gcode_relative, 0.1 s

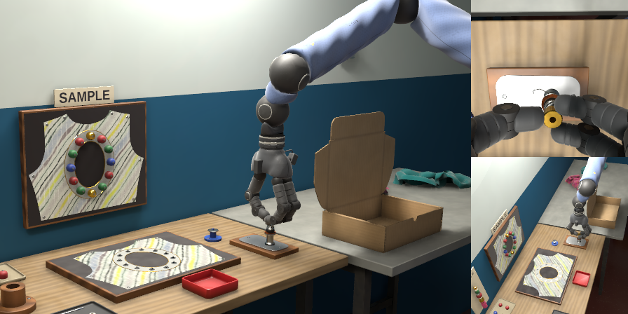R 731 37 71, 0 0 -100, -95 32 0, 7, tips 0 -16 158, 15 14 160, -15 12 160. Camera 10 1419 526, 50 -84 -19, -86 -51 2

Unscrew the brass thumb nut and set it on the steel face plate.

G91 G1 X0.4 Y0.1 Z0.4 A0.0 B0.1 C10.6 S0.0
